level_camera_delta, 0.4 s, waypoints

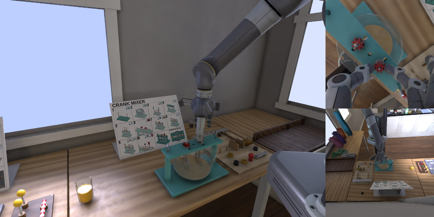R 167 353 681, 0 100 0, 30 0 96, 22, tips 0 -24 176, 30 106 171, 0 21 178, -30 114 166. Base. Camera 1342, 0 32 95, 100 -1 0

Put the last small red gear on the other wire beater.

R500509500500500500485t500503499i500500500m500494498r500500500 B500500500
